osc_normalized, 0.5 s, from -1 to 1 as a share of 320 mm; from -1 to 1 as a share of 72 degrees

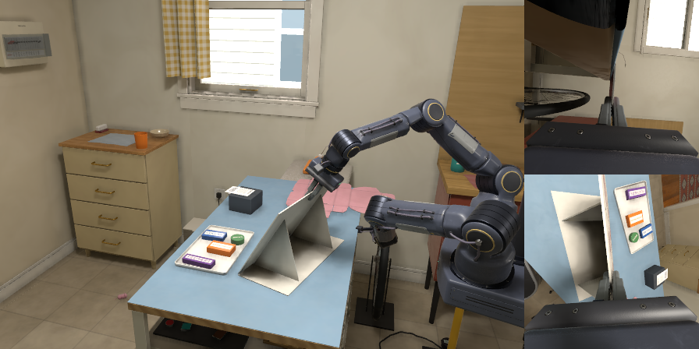R 586 159 248, 49 -2 -87, 87 -4 50, 4. L 507 -343 5, 51 -86 0, 0 0 100, 3. Base. Camera 76 1318 776, 48 -81 -34, -86 -52 1

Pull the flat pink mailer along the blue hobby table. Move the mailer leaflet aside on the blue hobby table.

[0.000, 0.002, -0.002, 0.000, 0.000, 0.000, 1.00, -0.004, 0.002, 0.003, 0.000, 0.000, 0.000, 1.00, 0.000, 0.000, 0.000]
